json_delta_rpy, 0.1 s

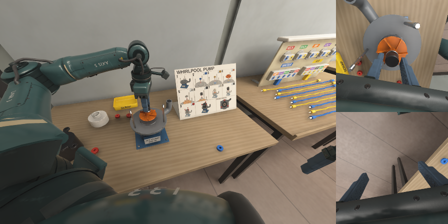R 383 -279 205, 0 0 -100, 0 100 0, 110. L 395 305 206, 0 1 -100, -88 -47 0, 37. Base. Head 29 41. Camera 103 40 506, 66 36 -66, 48 -88 0

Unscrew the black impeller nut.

{"left": {"rotation": {"roll": 0.1, "pitch": -0.2, "yaw": -12.6}}}
